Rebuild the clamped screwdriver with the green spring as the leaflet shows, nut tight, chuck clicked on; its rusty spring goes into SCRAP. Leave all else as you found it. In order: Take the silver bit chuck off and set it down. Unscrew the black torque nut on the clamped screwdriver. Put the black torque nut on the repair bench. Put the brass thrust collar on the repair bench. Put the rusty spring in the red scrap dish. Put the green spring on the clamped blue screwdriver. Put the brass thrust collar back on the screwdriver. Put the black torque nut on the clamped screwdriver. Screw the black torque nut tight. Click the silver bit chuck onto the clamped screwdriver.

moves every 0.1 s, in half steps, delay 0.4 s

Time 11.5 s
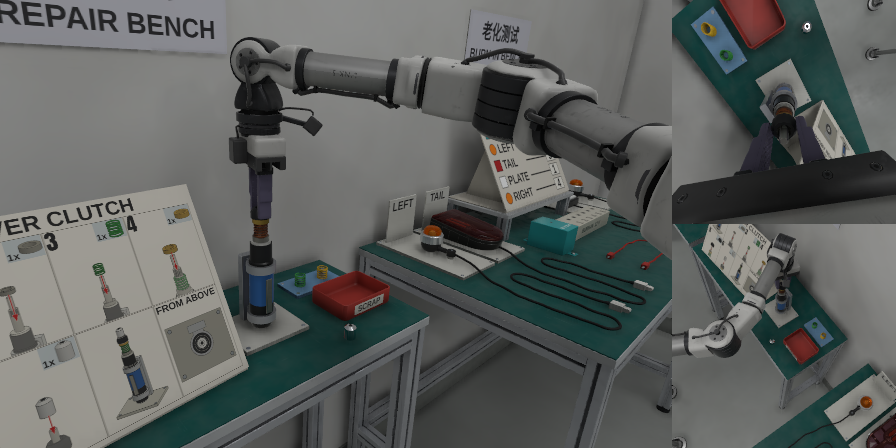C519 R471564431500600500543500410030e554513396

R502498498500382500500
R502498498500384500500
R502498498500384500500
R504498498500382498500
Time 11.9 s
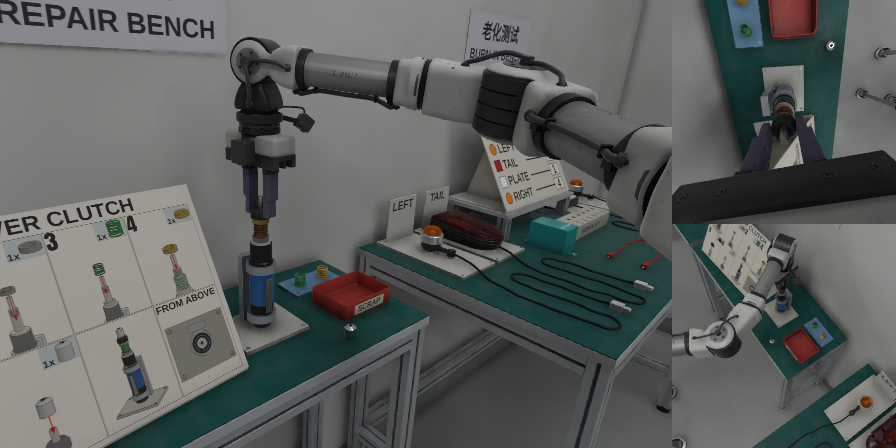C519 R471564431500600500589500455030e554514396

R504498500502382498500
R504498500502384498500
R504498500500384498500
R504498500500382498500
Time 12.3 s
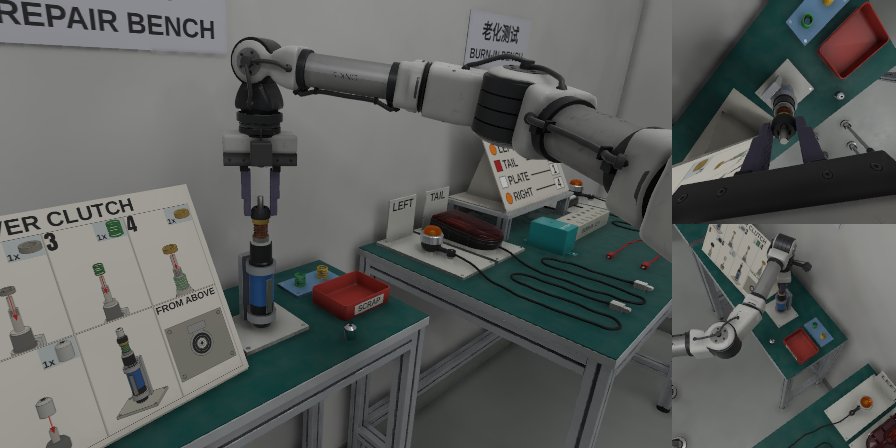C519 R471564431499600500592501539030e555515397

R504498502502382498500
R504498502502384498500
R504498502502384498500
R504498502502384498500
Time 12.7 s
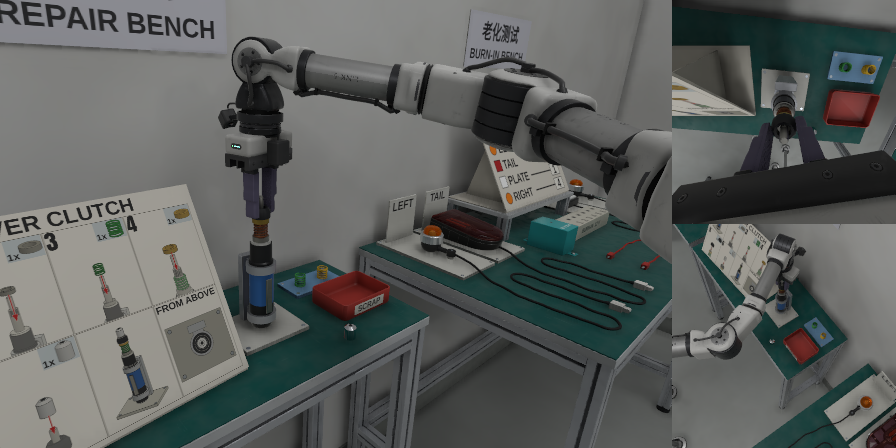C519 R471564431499600500529501596030e555516397

R504498504502384498500
R502498504502384498500
R502498504504384498500
R502498504502384500500
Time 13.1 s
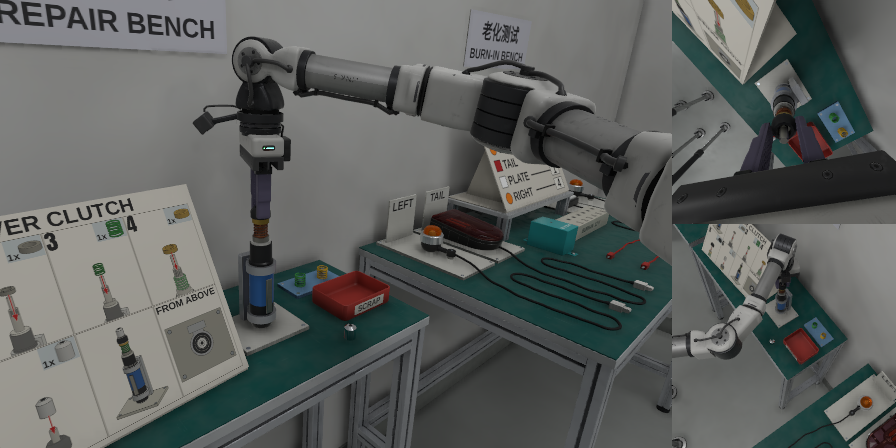C519 R471564431499600499446500584030e554516397

R502498504502384500500
R500498504502382500500
R500498504502382498500
R500498504502392500511
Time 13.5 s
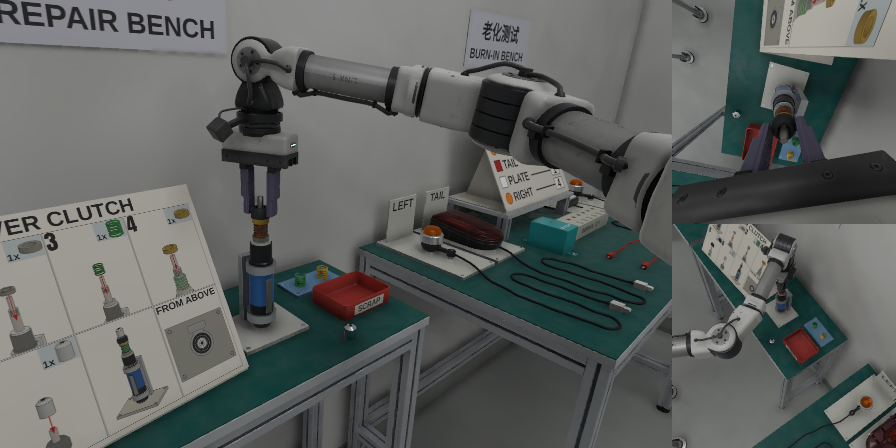C519 R471564431500600500401500514030e554517397

R500498504502432500500
hold
hold
hold
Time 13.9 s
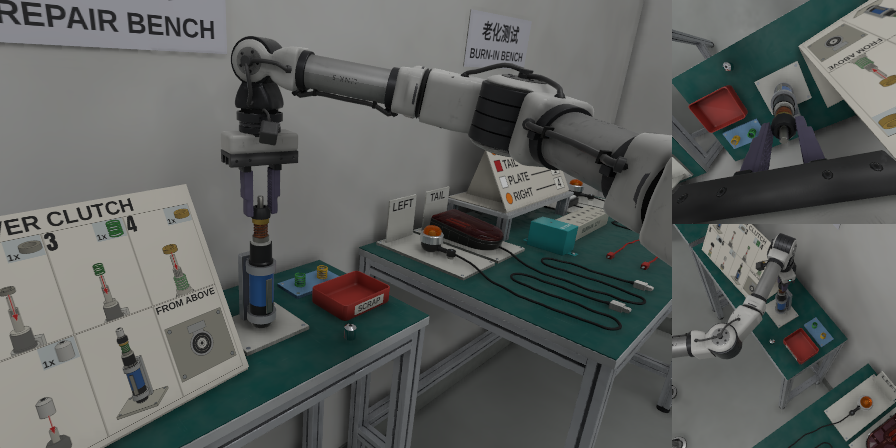C519 R471563431500600499425499433030e554517397

hold
hold
hold
R502500498500546500500e498506502
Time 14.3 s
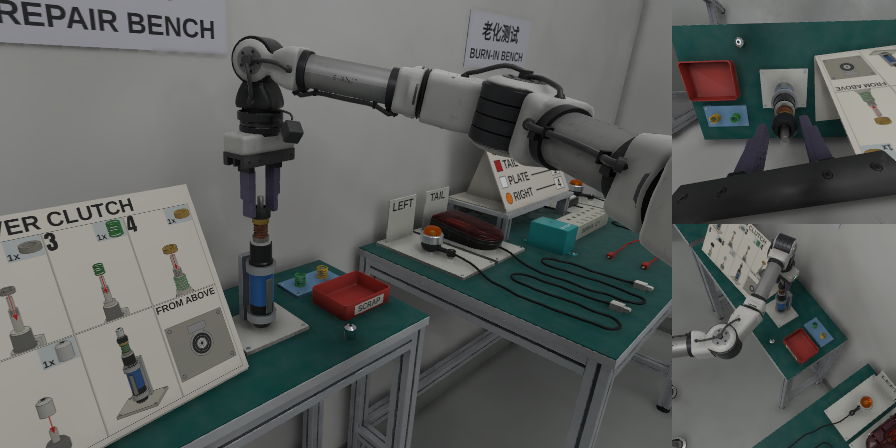C519 R471563431499600500440500420041e554517397

R502500496500594500500
R502502498500612500500
R500502500500614500500
R500500500500616502500
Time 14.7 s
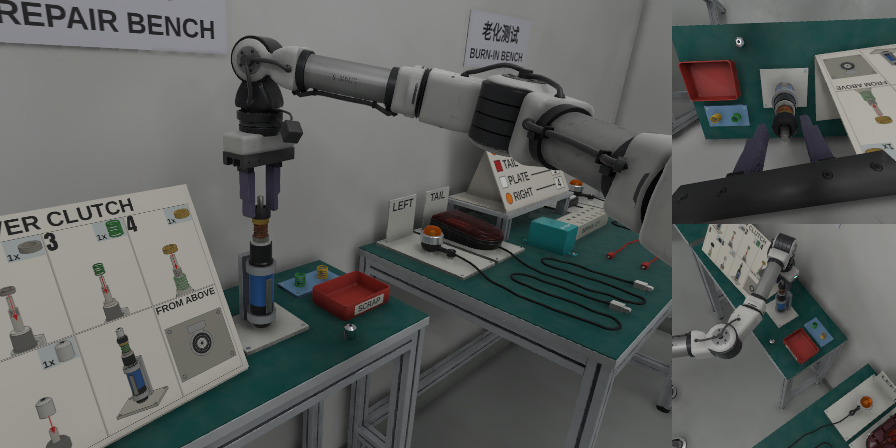C519 R471563431500600500430500428041e554518397

R500498498500614502500
R500500500500614502500
R500500500500614500500
R500500500500614500500
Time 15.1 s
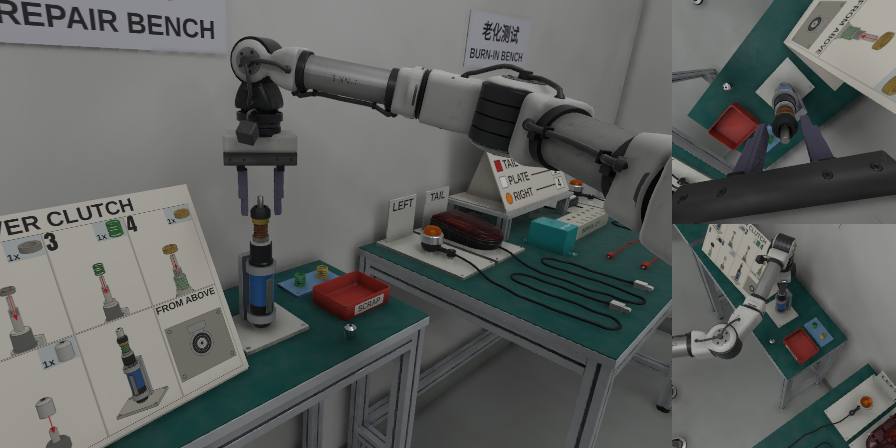C519 R471563431500600500400500505041e554517397

R500500500500614502500
R500500500500616502500
R500500500500616502500
R500500500500614500500e496504500
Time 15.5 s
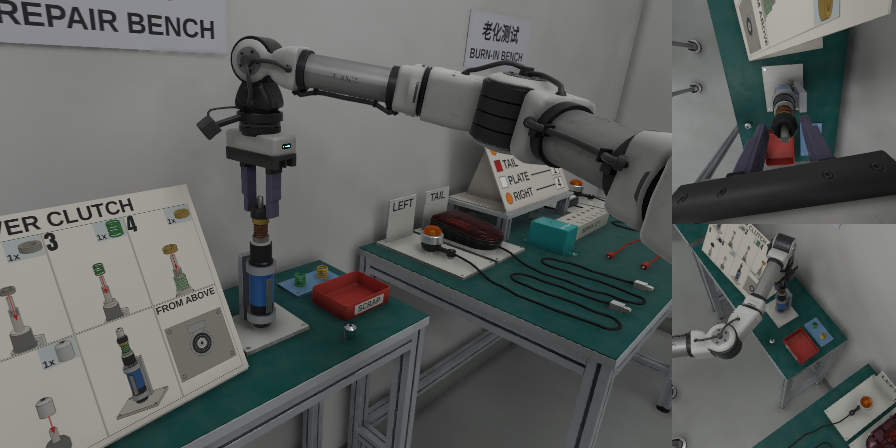C519 R471563431500600500437500578041e554516397

R500500500500614500500
R500500500500614502500
R500500500500614502500
R500500500500614500500
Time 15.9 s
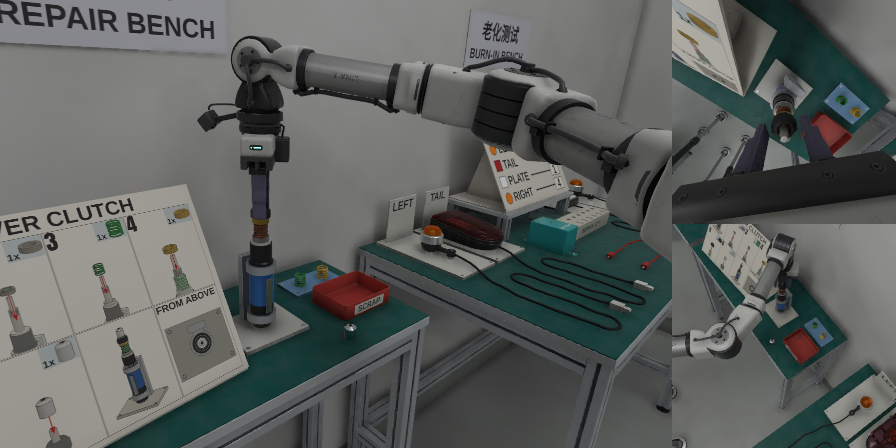C519 R471563431500600500518500598041e554516397

R500500500500616500500
R500500500500616502500
R500500500500614502500
R500500500500614500500
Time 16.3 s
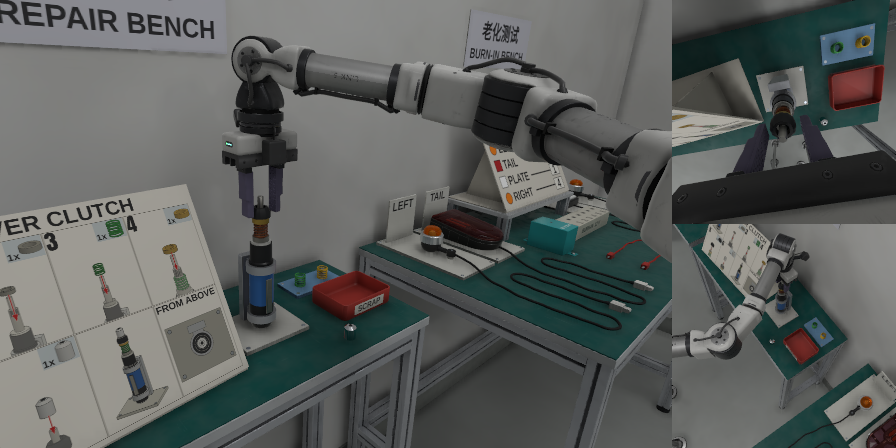C519 R471563431500600500585500552041e554515397

R500500500500614500500
R500500500500614500500
R500500500500608500460
R500500500500568502500
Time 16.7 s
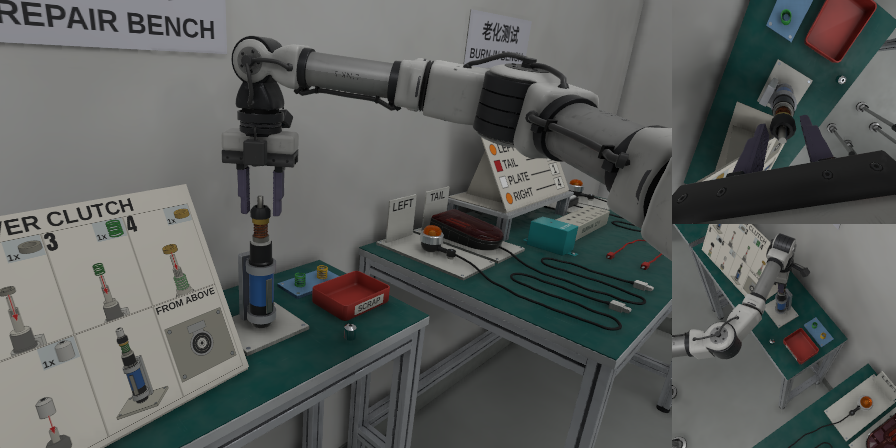C519 R471563431500600500595500470041e555514396

R500500500500524502500
hold
hold
hold
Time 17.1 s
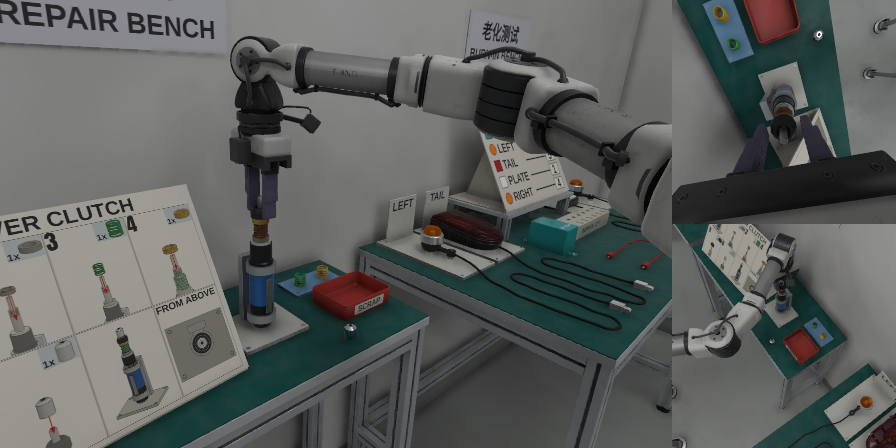C519 R471563431500600500552501415032e555512396

R502500500500452498500
R502500500500406498500
R502500500500386498500
R502500498500386498500
R502500498500386498500
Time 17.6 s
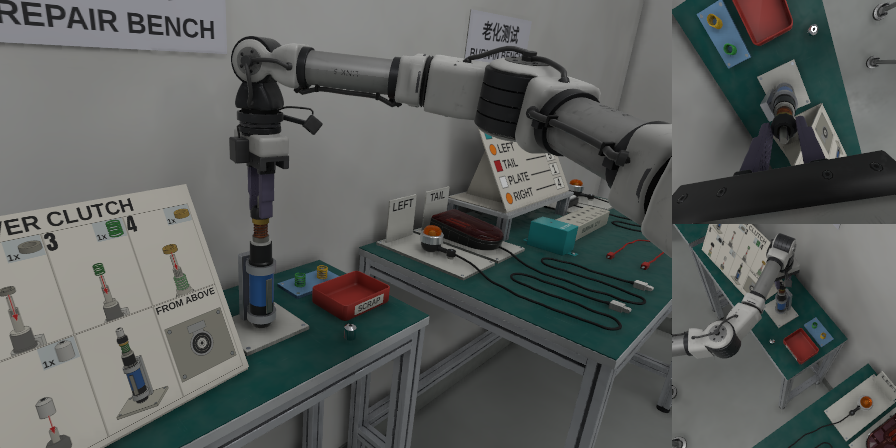C519 R471563431499600500562501421031e555512396

R502500498500384496500
R502500498500384496500
R502500498500384498500
R502500498500384498500
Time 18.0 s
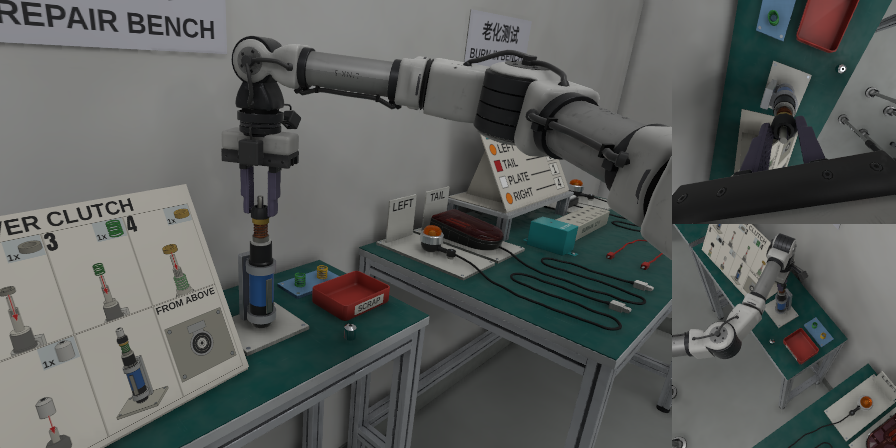C519 R471563431499600500600501493031e555514396

R502500500502384498500
R502500500502384498500e500508500
R504500500502384498500
R502500500502386498500
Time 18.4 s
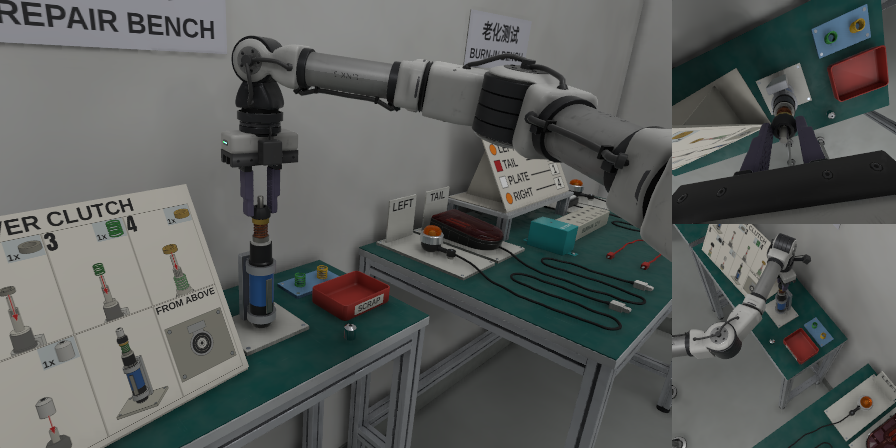C519 R471563431499600500571501571031e555515397

R502500500502386498500
R502500500502384498500
R502500500502384498500
R502500500502384498500
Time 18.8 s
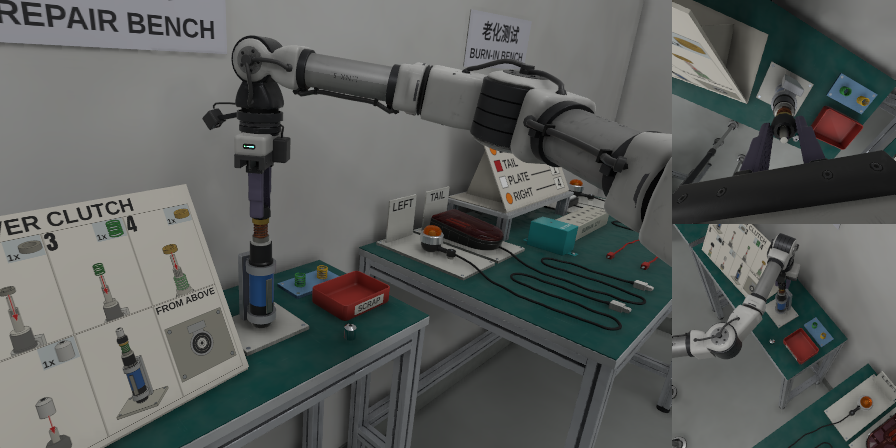C519 R471563431499600499493501600031e554516397

R502500500500384500500
R502500500500386500500
R502500500500386498500
R502500500500386498500
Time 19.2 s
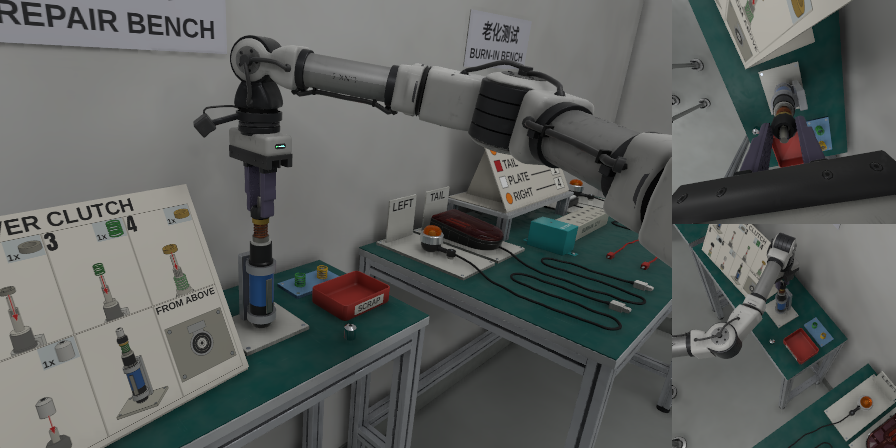C519 R471563431500600500420500560031e554516397

R502500500500386498500
R502500500502384498500
R502500500502392498510
R502500500500432498500
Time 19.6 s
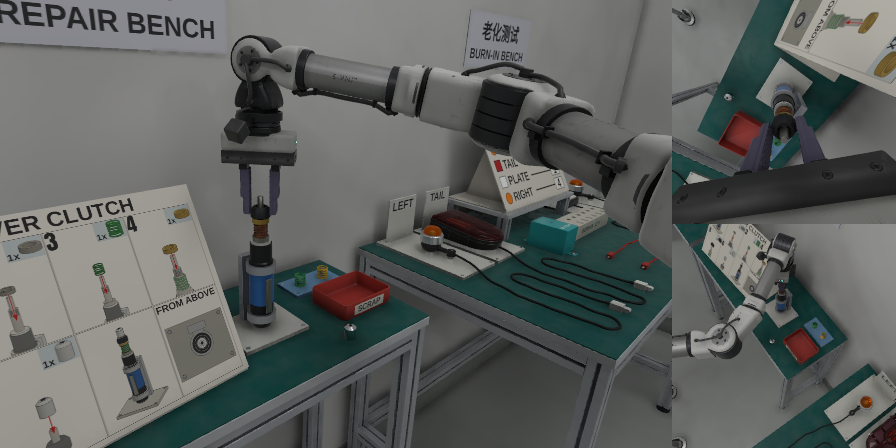C519 R471563431499600500402499480031e554517397

hold
R502500500502496498500
hold
hold
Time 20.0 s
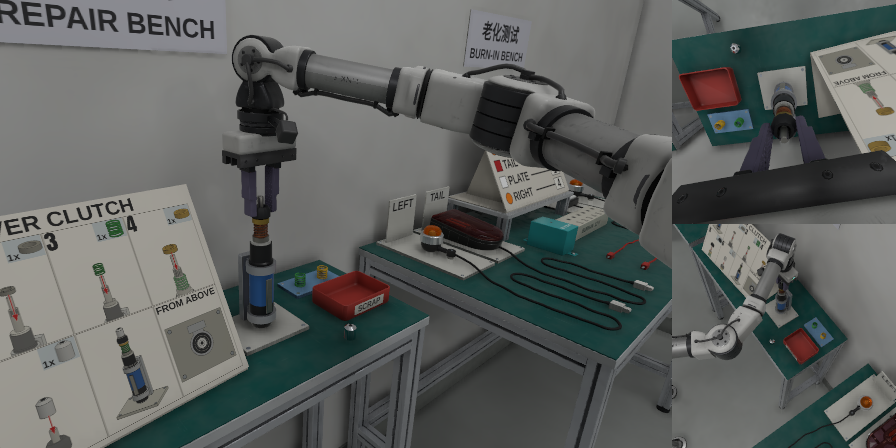C519 R471563431499600500439499421031e554518397

hold
hold
R498500500500548500500
R498500500500596500500e500504498
